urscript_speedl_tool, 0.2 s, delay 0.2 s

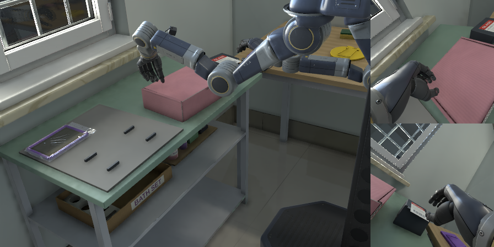R 193 623 1594, -54 56 62, -37 -83 42, 23, tips 15 28 124, 21 66 125, 4 66 125, -13 66 122, -27 69 110. L -139 616 1397, 27 96 2, 42 -9 -90, 21, tips 15 -29 125, 21 -64 125, 4 -65 126, -12 -65 121, -28 -67 109. Base. Camera 747, -4 51 86, 100 7 0

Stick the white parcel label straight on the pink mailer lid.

speedl(in_tool([-0.002, -0.057, 0.096, -0.10, -0.01, -0.02]), a=5) # right
rq_move(194) # right
set_thumb([0.000, 0.000, 0.000]) # right
set_index([0.000, 0.000, 0.000]) # right
set_middle([0.000, 0.000, 0.000]) # right
set_ring([0.000, 0.000, 0.000]) # right
set_little([0.000, 0.000, 0.000]) # right
speedl(in_tool([0.000, 0.000, 0.000, 0.00, 0.00, 0.00]), a=5) # left
rq_move(200) # left
set_thumb([0.000, 0.000, 0.000]) # left
set_index([0.000, 0.000, 0.000]) # left
set_middle([0.000, 0.000, 0.000]) # left
set_ring([0.000, 0.000, 0.000]) # left
set_little([0.000, 0.000, 0.000]) # left
set_base([0.000, 0.000, 0.00])
